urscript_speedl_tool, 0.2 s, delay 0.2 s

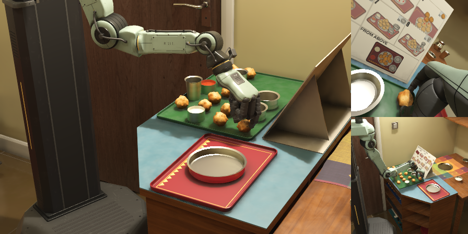R 184 816 1616, 0 100 0, 71 0 -70, 21, tips 19 28 149, 20 85 150, 8 52 83, -13 49 74. Camera 861, -2 44 90, 100 3 0

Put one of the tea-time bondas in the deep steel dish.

speedl(in_tool([0.000, 0.000, -0.083, 0.00, 0.00, 0.00]), a=5)
rq_move(242)
set_thumb([0.000, 0.000, 0.000])
set_index([0.000, 0.000, 0.000])
set_middle([0.000, 0.000, 0.000])
set_ring([0.000, 0.000, 0.000])
